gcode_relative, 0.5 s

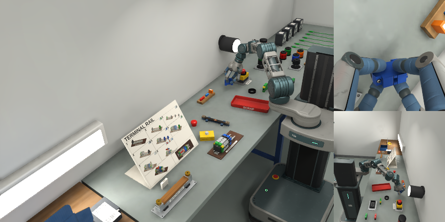R -197 -632 874, 23 -30 -93, -16 -95 27, 21, tips 0 -20 156, 20 0 155, 0 20 155, -20 0 156. Base. Camera 1586 378 2015, -61 -57 -56, -63 77 -9

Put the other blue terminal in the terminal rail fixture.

G91 G1 X76.1 Y42.2 Z77.1 A-2.7 B0.2 C-6.6 S6.5
